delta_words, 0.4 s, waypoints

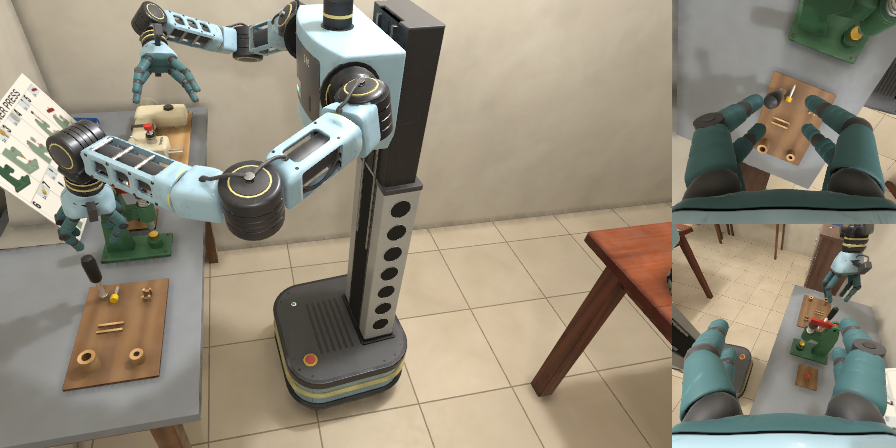R -377 472 981, 33 46 -83, -89 -15 -44, 112, tips 19 -66 131, 19 66 131, -19 66 131, -19 -66 131. L -444 605 634, -23 97 10, 84 15 51, 42, tips 18 29 131, 19 -29 132, -19 -29 131, -19 29 131. Base. Camera 1574, 3 66 75, 100 -4 0

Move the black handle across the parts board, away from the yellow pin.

R right 0 L left 2 down 30 near 35 tipaway 11 ccw 12 close 2t500499500i500501500m500501500r500499500 B500500500
